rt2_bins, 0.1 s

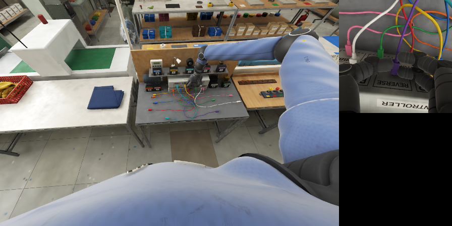R 882 -283 85, 12 1 -99, -9 100 -1, 6, tips 0 -15 158, 15 12 159, -15 14 160. Base. Camera 126 -11 879, 52 -3 -85, -6 -100 0

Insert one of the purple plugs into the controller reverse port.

0 130 128 128 128 128 128 255 128 131 127 128 125 127 128 125 127 128 128 128
